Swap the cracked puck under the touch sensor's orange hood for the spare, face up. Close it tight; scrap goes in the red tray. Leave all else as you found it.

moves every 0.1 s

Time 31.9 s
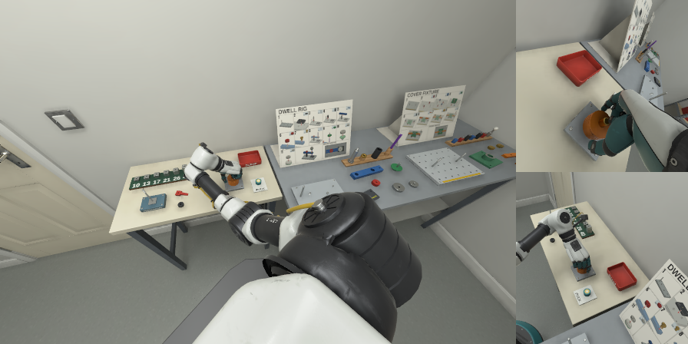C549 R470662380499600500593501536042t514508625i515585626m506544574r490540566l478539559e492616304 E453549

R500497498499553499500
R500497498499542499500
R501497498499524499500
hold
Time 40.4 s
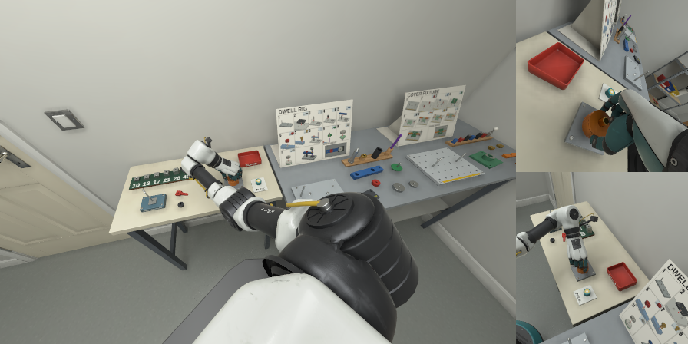C549 R470661380500600499598500520029t514517624i516577625m506544570r490541562l479540556e489612307 E453549

R500497499501442500500t503531492i503468491m500500497r500500497l500500498
R500497498501442500500t501526494i505473494m500500497l500501498
R500497499501441500500t501522495i501477495m500500497r500501497l500501498
R500497499500441500500t501519496i501480496m500500497l500501498
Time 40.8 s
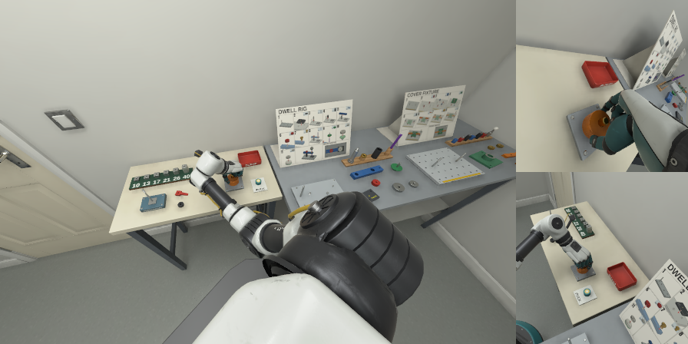C549 R470661380500600499555501583029t515516625i515577625m506544566r490541559l478541554e503625295 E453549

R500497499501441500500t501517497i501482497m500500497r500501498l500501498
R501497499501441500500t500516497i502483497m500501498r500501498l500501498
R501497499500441501500t500517497i503482497
R500497499500442501500t500520496i503480496m500501499r499501499
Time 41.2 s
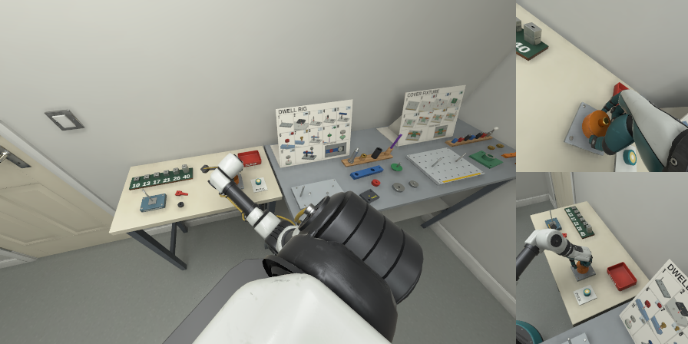C549 R470661380501600500488500599030t516516624i514577625m506545563r490542557l478542552e523629294 E453549

R500496499500442501500t499523496i503476495r499501499
R500496499500443500500t500525495i503474494
R500496499499444500500
R500496499499446500500
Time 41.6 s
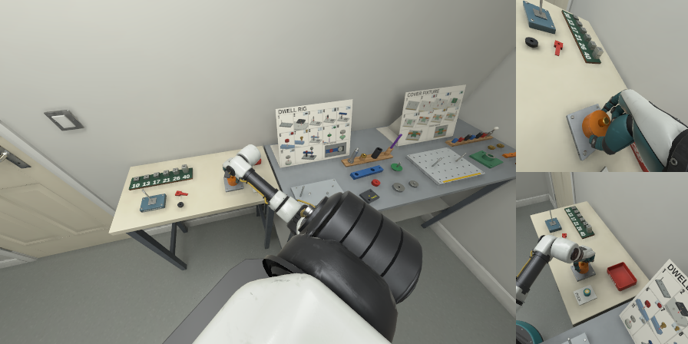C549 R470661380501600501417500555030t516516624i514577625m506545562r490543556l478542551e538623305 E453549

R500496499499446501500i504475494
R500496499499447501500t499524495
R501496499499447500500
R501496499499445500500
